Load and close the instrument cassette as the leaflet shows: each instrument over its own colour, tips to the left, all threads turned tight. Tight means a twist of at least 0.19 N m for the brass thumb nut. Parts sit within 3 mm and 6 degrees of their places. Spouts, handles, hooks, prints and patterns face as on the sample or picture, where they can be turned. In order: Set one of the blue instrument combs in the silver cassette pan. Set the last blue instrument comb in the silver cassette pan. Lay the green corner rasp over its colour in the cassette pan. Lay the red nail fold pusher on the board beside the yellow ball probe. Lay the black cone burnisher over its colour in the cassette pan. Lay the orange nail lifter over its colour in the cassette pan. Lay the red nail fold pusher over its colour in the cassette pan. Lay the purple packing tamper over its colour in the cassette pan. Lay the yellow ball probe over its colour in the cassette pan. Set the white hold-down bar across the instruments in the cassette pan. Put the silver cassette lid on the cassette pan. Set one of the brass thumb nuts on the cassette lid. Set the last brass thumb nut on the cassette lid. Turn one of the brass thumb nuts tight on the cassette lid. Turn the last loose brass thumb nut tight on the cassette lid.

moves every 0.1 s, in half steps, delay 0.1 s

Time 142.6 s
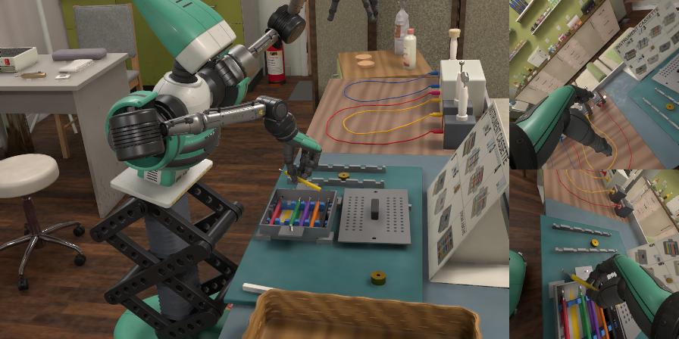C526 R517670586490599495584511554006t515535624i524556625m506556625r490542559l478540553e437611523 L564594669499600500407499538096t515512623i521394624m504394625r487393622l472396602e522608731

R476504461499568504500
R477508462499566504500e472520490
R478512460501566504500
R479520463501562504500
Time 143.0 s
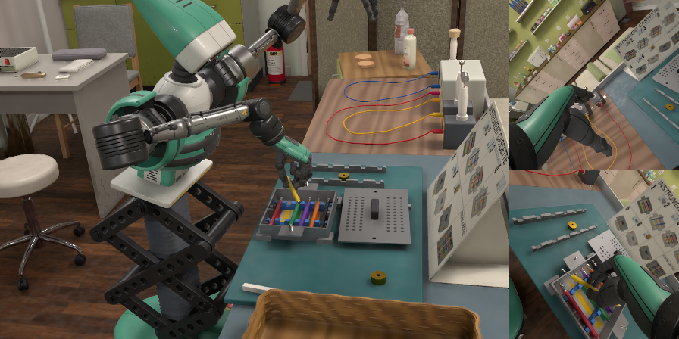C526 R512671578487599500599513510006t515535624i524556625m506556625r490542559l478540553e429614521 L564594669499600500407499538096t515512623i521394624m504394625r487393622l472396602e522608731

R483528470501550503500
R486532480499534502500
R491526488499520502500
R498516495
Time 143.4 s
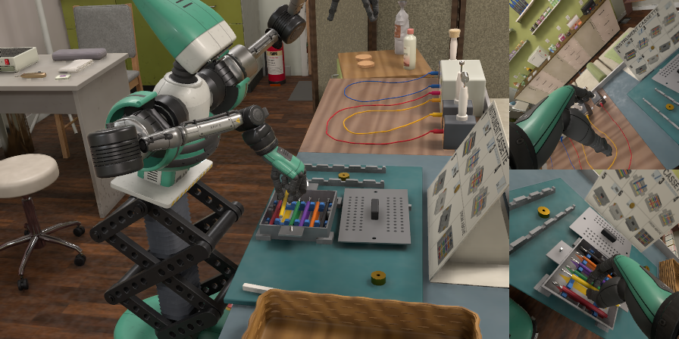C526 R509677572486599506597515479006t515535624i524556625m506556625r490542559l478540553e426617520 L564594669499600500407499538096t515512623i521394624m504394625r487393622l472396602e522608730

hold
R500502500
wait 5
R499500502500502500500
R499504502498504499500
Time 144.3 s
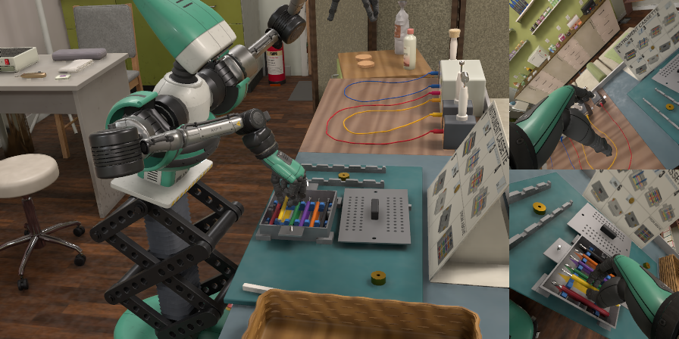C526 R509679572486599506596515478006t515535624i524556625m506556625r490542559l478540553e426618520 L564594669499600500407499538096t515512623i521394624m504394625r487393622l472396602e522608730

R499508502497504501500t501506499i499496499m500498500
R497512501497502501500
R497512501497502501500
R497512501
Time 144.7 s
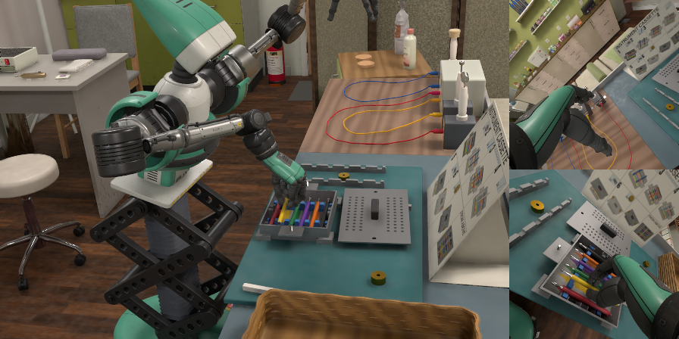C526 R509680572485599505596515475006t515535624i524555625m507556626r490542559l478540553e428618520 L564594669499600500407499538096t515512623i521394624m504394625r487393622l472396602e522608730

R500512500
R500512500
R500510500
R500508500
